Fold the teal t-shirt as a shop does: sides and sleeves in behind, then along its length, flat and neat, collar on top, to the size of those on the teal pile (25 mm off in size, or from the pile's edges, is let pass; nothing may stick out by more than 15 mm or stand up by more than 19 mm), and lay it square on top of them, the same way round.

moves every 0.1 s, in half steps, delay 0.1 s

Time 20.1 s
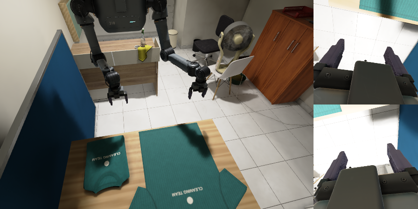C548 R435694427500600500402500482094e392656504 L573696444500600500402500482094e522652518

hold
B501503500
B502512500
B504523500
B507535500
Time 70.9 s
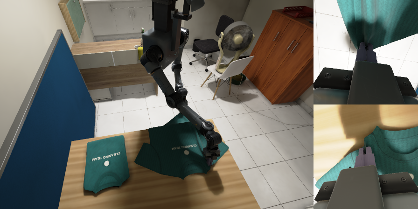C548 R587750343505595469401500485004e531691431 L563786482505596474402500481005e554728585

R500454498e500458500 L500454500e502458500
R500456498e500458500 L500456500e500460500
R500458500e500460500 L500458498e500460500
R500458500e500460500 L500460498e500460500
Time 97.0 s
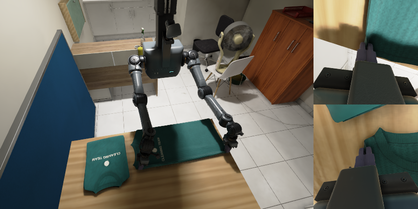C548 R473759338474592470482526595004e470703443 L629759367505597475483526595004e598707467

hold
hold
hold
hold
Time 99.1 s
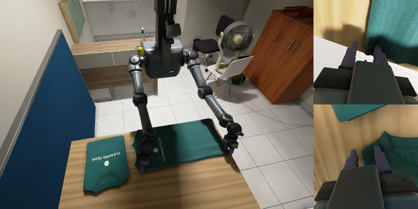C548 R473758336475591466483531594040e470703443 L629759365506595470483530594040e598707467

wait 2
R500498500 L502498500
R500490500e500490500 L502488500e496488499
R500476500e500476500 L500476500e494476499
R500464498e500464500 L498464498e496466501
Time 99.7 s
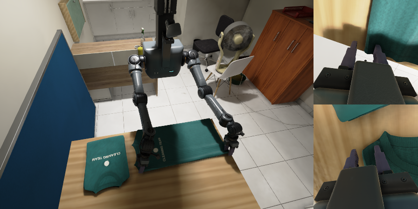C548 R473757336475591466483530594040e470702443 L629757365506595470483531594040e597706467

R500456500e500462500 L500458498e500462500
R500450500e500464500 L500452500e500462500
R502460500e500464500 L500458500e498464500
R500468500e500466500 L500466500e498466500
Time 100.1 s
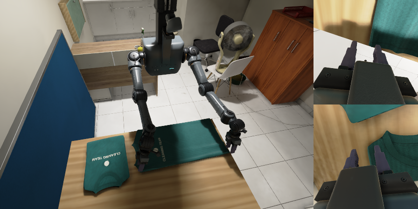C548 R473746336475591466483531594040e470694443 L629747365506595470483531594040e597698467

R498468500e500468500 L500470500e500468502
R500466500e498468500 L500468500e500470502
R500470500e500468502 L500470500e498468502
R500470500e500468502 L500470500e498468500
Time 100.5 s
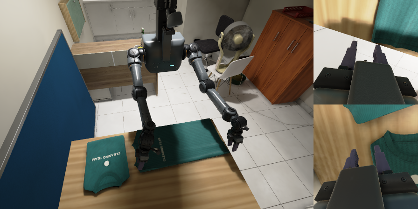C548 R473739336475591466483531594040e470687443 L629740365506595470483531594040e597691467

R500470502e500468502 L500470500e498468502
R500466500e500466502 L500466500e500468502
R500466500e500466500 L500464500e500468502
R500466500e500468500 L500466500e498468500
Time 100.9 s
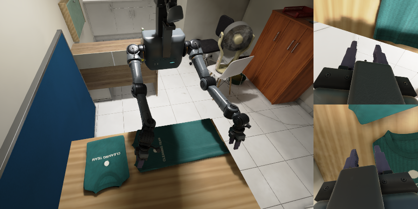C548 R473732336475591466483531594040e470679443 L629733365506595470483531594040e597683467

R500470500e500468500 L500472500e498468500
R500470500e500468500 L500470500e498468500
R500470500e500468500 L500468500e500468502
R500468500e498468500 L500466500e500468502
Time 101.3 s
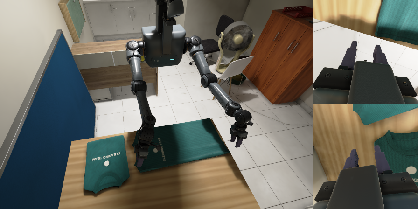C548 R473725336475591466483531594040e470672443 L629726365506595470483531594040e597676467

R500466500e500466500 L500466500e498466502
R500466500e500466500 L500468500e498466500
R500470500e500466502 L500472500e498468500
R498480500e502466502 L500480500e500468502
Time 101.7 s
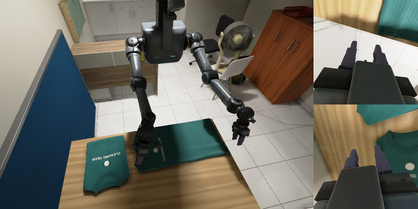C548 R473718336475591466483531594040e470665443 L629718365506595470483531594040e597669467

Re502480502 Le501480504
hold
hold
hold
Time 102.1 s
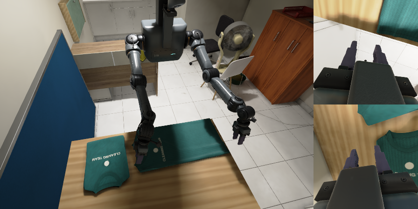C548 R473716336475591466483531594040e470660443 L629717365506595470483530594040e597664467

hold
R499500506 L499500506
R497506515502500500500 L497504515
R496514529505500497500 L491514528504500501500
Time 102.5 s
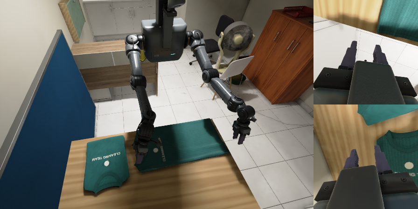C548 R473716337475591466483531594040e470662443 L629717366506595470483531594040e597666468

R494516540507500494503 L490518539506500501500
R492522553509498494500 L488522551507500503500
R490526561509498494500 L486526560509500502503
R487530566511498494500 L485528566509500502500
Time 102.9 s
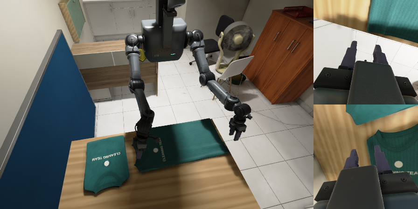C548 R471720347479593471483526595040e466674448 L627721375504597474482526595040e595677473

R489528566511498494500 L485528566509500502504
R489528566511500494500 L485528564511500502500
R489528568513500493503 L485528564511500502504
R487528566513498493500 L485528564509500502500
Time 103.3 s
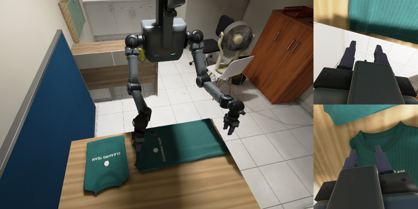C548 R469727362484596478483519597046e459688457 L624727390503598481482519596046e594690483

R489528566511498492500 L483528567509500502500
R489530568511498492500 L485528566511500502500
R489530566513498493500 L487528564511500502500
R489528566513500493500 L485528564511500502500
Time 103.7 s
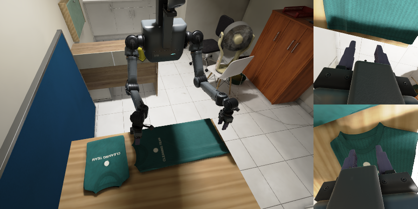C548 R466733377491599486483512598046e454697467 L620733405502599488482512598046e592700494

R489526566511500494503 L485528564511500502503e500528549
R487528566511498494500 L485528566509500502500e502526549
R488528564511498494504 L486526562509500502500e497524547
R491524555509500494500 L488522551508500500500
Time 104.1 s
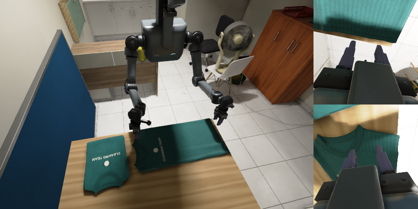C548 R464739391496600494482505598050e450704476 L617739420501600495482505598046e592707505

R494518542507500494500 L490518543506500501500
R495512527505498497500 L494512530504500501500
R497508517504498497500 L495506517
R500502508502500500500 L497502507502500502500
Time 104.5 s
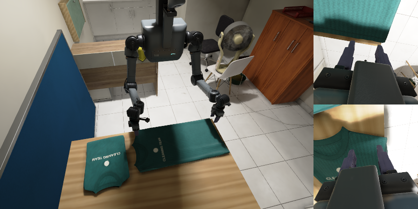C548 R463743400500600499482501598050e448708484 L615743428500600499482501598049e591710512

hold
hold
R500506500 L500506500
R500512502 L498512502
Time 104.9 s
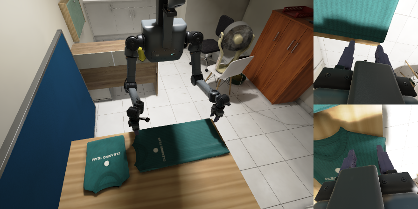C548 R463743401500600500482500598050e447708484 L615743428500600499482500598049e591710513

R503520504 L497520507
R505526503 L496526509
R503530505 L496530509
R503532505502500500500 L497530507500500498500
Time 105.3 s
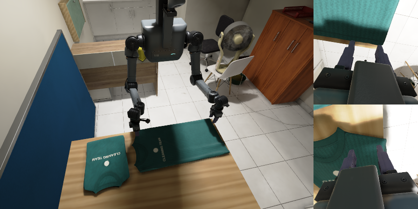C548 R463748401500600500482500598050e449709486 L614748430500600500482500598049e589711514

R503532504 L497532505
R502532502 L498532502
R500532502 L498532502
R502532502 L498532502
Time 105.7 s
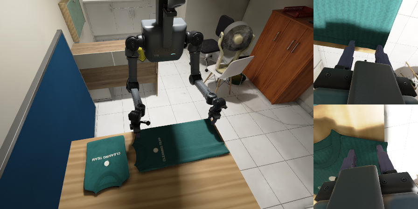C548 R464755402500600501482499598050e452710487 L614755431500600500482500598049e588712517

R500532500 L500532500502500500500
R500528500 L500528500
R502520500 L500520500
R500514500 L500514500
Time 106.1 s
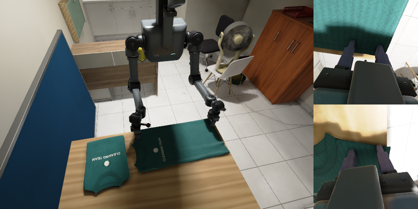C548 R464762402500600501482499598050e455711489 L614762431500600501482500598049e587713517

hold
hold
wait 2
R500504498500500500496 L500506500500500500496
R499504496500500500490 L500506498500500500490
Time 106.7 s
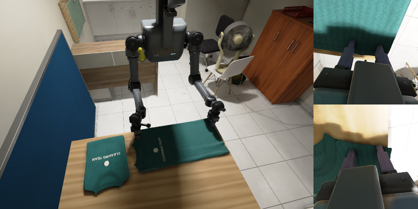C548 R464763402500600500482500598049e456711489 L614763431501600500482500598049e587713517

R499504496 L501504496
R499504496500500500490 L501506494500500500490
R502504498500500500495 L499506496500500500496
R502504498500500500492 L500506498500500500490
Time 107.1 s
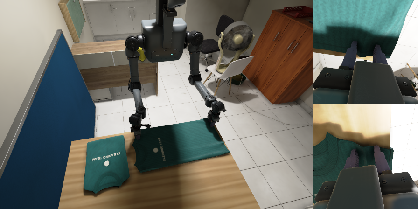C548 R464763401500600500482500598035e456710488 L614763430501600500482500598039e587712516

R501504496 L500506498
R499504496500500500495 L501506496500500500490
R499504496 L501506496500500500492
R502504498500500500495 L500506498500500500490
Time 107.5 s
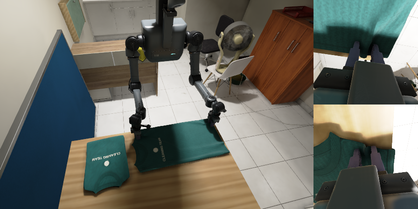C548 R464763400501600500482500598025e457710487 L614762428501600500482500598026e587712515

R501504496 L500504498
R501504496500500502494 L500506498500500500496
L501506496
R500504498500500500495 L501504496500500500494
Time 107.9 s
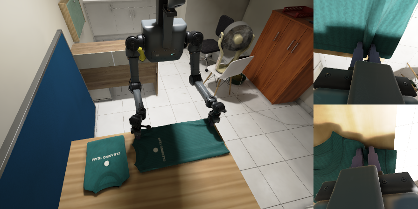C548 R465763399500600500481500598015e457709486 L614763428501600500482500598016e587712514

R499504496 L501506496
R501504496500502500497 L499506496500500500497
R501504496 L499506496
R499504496500500500495 L501506496
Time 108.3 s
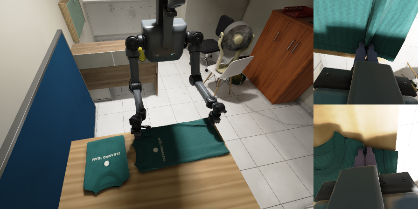C548 R465763398500600500482500598006e458709485 L614763427501600500482500598008e587711513

R499504496
R501504496 L501506496
hold
hold
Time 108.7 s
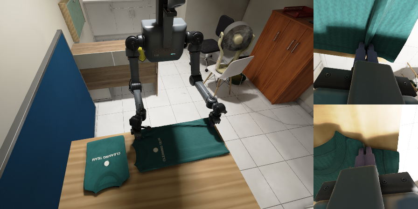C548 R465763397500600500482500598004e458709484 L615763426501600500482500598008e587711512

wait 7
L500504500
R498498500 L500500500
R498492500 L500494502498500500500
R498488500498500500500 L500490502
R500486500498500498500 L500486500496500501495
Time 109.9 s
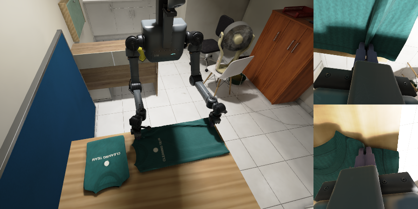C548 R465762397500600500482500598004e458709484 L615762426501600500482500598007e587711512

R500484498496500499500 L502484498496500499500
R500482498496500499500 L502482498496500499500
R500478498496500499500 L502478500494500499500
R499472496494500499500 L502474498494500499500
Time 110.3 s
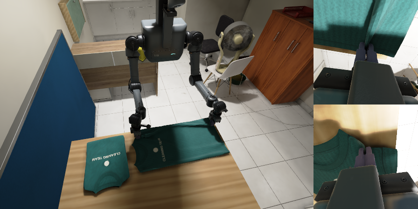C548 R465758397501600497482503598004e457709485 L615758425501600497482503598007e587711513

R497468495492500500500 L503468495493500497500
R497466495491500498500 L505462493491500498500
R498462492491500498500 L505462493491500498500
R500458490489500498500 L504460491489500498500
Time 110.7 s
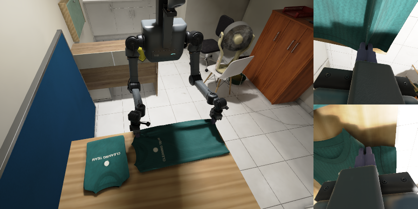C548 R464751396502600491482509598004e455710486 L615751425502600491482509598004e587712514

R499456486489500498500 L504458489489500498500
R499458486489500498500 L504458489489500498500
R499458484489500498500 L505458487489500498500
R501458484489500498500 L507458484489500498500
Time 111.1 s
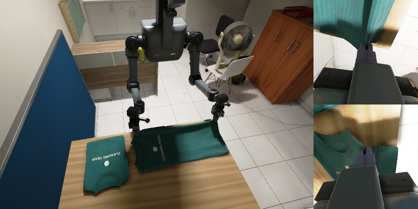C548 R464742393504599484482517597004e453709486 L616742422504598483482517597004e587712514

R500458482489500498500 L507458482489500498500
R500458482489500498500 L507458482489500498500
R500460482489500498500 L507460482489500496500
R502462479487500498500 L506462480489500496500
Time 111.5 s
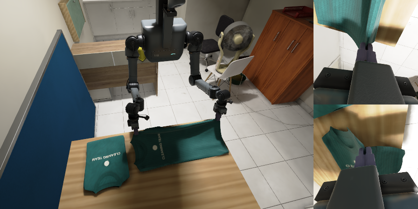C548 R464733389505597476482525595004e452709484 L618733419505597475482525595004e587711512

R503464477487500498500 L506462478489500498500e507494486
R505464476489500498500 L505462476487500498500
R505464474489500498500 L505466474489500498500
R503464475489500498500 L505468474489500498500
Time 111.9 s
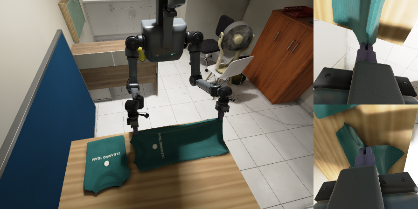C548 R465724384506594467483533593004e453707481 L619724414506594467483534593004e588710510

R505466473489500498500 L505466474489500496500
R505468473487500498500 L505468473489500496500
R506470470487500498500 L506470470489500498500
R506470468489500498500 L506470470487500498500
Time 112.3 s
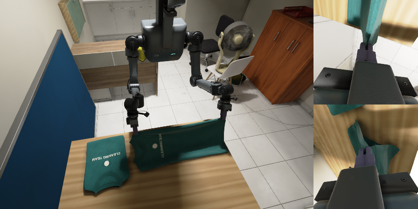C548 R466717378508591460483541590004e456706478 L620717408508591459484542590004e588708506

R506472468489500498500 L508470468487500498500
R506472468487500498500 L508472468489500498500
R507474466487500498500 L507474466489500496500
R507474464489500498500 L507474466489500496500
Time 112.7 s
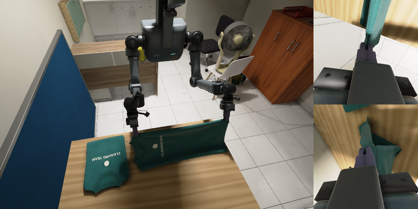C548 R467710371509587452484549586004e460703475 L621710401509587452484549586004e586706501

R505476464489500498500 L507476464489500498500
R505476464487502498500 L507476464487500498500
R507478464487502498500 L507480464487498498500
R509480463489500496500 L507480464489498496500
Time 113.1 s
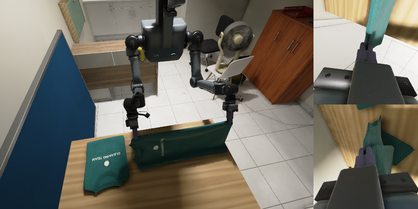C548 R469705363510583445485556582004e465700471 L622705393510583445485556581004e585703496

R508482462489500496500 L508482462489500496500
R508482460489500498500 L508482462489500498500
R506484460492500500500 L508486462494500499500
R506486460 L508486460496500499500
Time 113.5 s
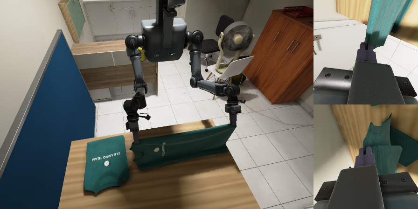C548 R471701355512578439486562577004e471696467 L624701385512578438486563576004e584700492

R508488460 L508486460
R507488462 L508488462
R505490464 L507492464
R505494466 L507494466
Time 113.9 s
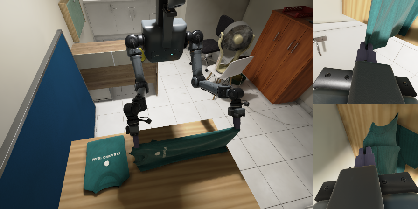C548 R472698346512577437486564576004e474690461 L626698376512577437486564575004e586694485

R506496468 L506494470
R505496473 L505494474
R504496479 L504498479e498480482
R503498483 L505498483
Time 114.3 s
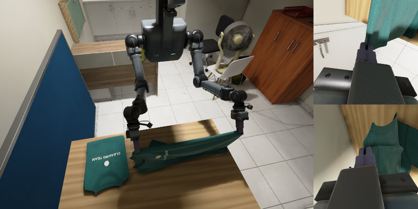C548 R473697339512577438486564576004e475684456 L627697369512577437486564575004e588689481

R501498485 L503498485
R502500487 L504498489
R502498489 L502500491
R500498492 L503500493
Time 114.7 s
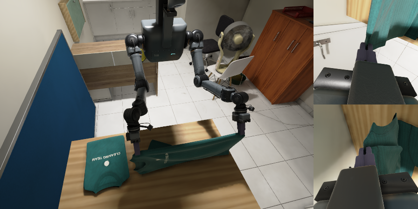C548 R474697335512577438486564576004e475680454 L628697366512577437486564575004e587686478

L501498496
hold
L500500500
hold
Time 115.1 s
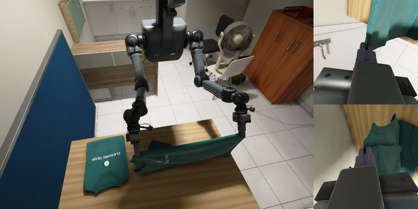C548 R474697334512577437486564576004e475679454 L628697365512577437486564575004e588685477

hold
hold
hold
hold
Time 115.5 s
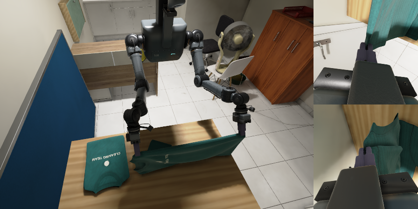C548 R474697334512577437486564576004e475679454 L628697365512577437486564575004e588685477

hold
hold
hold
hold
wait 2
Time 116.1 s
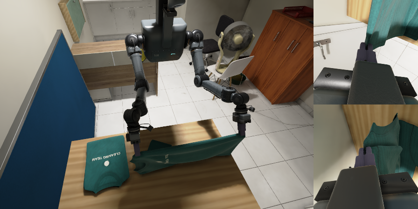C548 R474697334512577437486564576004e475679454 L628697365512577437486564575004e588685477

hold
hold
hold
hold
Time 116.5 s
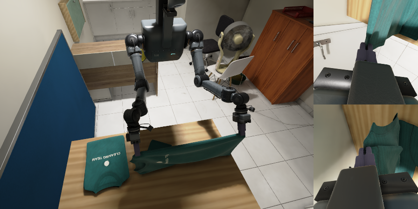C548 R474697334512577437486564576004e475679454 L628697365512577437486564575004e588685477

hold
hold
hold
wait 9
Re488510502
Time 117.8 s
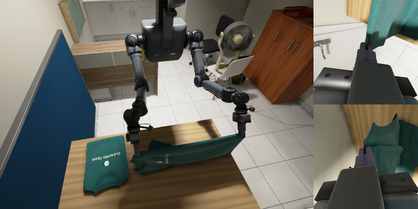C548 R474697334512577437486564576004e475679454 L628697365512577437486564575004e588685477

Re476516505
Re473516506
Re472514504
Re472512502
